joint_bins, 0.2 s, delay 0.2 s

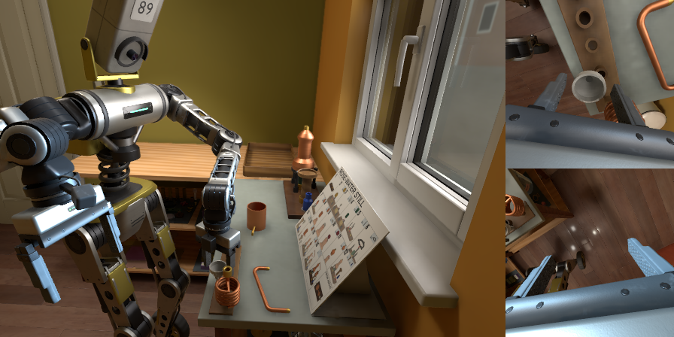R joints 137 102 -125 128 -96 94 -152, 323 -400 262, 20 0 -98, 0 -100 0, 110. L joints 65 -8 -90 64 66 -82 151, 410 -110 61, 0 0 -100, 97 -23 0, 67. Torso joints 465. Base. Camera 695 -657 579, -31 88 -36, 94 34 2

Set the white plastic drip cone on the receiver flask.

128 128 128 128 128 128 128 255 128 128 128 128 128 128 128 143 128 128 128 128
